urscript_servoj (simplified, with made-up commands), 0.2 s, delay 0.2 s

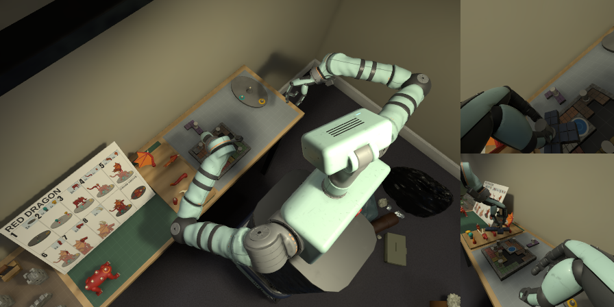R joints -17 89 19 124 140 -56 17, 342 -282 221, -26 56 -79, 91 42 0, 13, tips 13 21 105, 13 58 106, 5 37 62. L joints 50 31 -41 121 70 -121 110, 457 46 151, -2 -17 -98, -100 4 1, 4, tips 13 -27 104, 13 -49 106, 6 -38 54. Torso joints 256. Base. Camera 88 426 1265, 24 -33 -91, -72 -69 6
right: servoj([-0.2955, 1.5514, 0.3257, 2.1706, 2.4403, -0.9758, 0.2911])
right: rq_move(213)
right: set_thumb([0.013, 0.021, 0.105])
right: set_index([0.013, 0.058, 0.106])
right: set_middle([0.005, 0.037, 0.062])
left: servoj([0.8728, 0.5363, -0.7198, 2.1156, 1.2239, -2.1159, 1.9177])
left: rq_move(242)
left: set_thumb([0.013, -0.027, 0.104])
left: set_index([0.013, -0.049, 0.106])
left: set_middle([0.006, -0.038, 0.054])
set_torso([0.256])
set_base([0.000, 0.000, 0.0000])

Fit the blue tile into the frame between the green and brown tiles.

right: servoj([-0.2959, 1.5532, 0.3257, 2.1738, 2.4382, -0.9715, 0.2927])
right: set_middle([0.006, 0.036, 0.062])
left: servoj([1.0369, 0.1656, -0.9022, 1.7609, 1.2122, -2.5298, 2.6447])
left: rq_move(254)
left: set_thumb([0.014, -0.034, 0.103])
left: set_index([0.014, -0.042, 0.103])
